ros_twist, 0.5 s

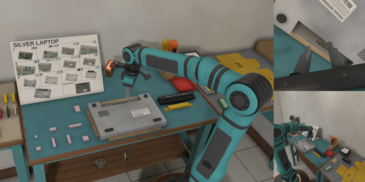R 528 112 86, 0 1 -100, -70 71 0, 36. Camera -431 733 994, 65 -45 -62, -50 -86 11

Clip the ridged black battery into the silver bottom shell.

twist: {linear: {x: -0.048, y: -0.228, z: -0.001}, angular: {x: -0.01, y: 0.00, z: 0.52}}
gripper: {position: 0.036}
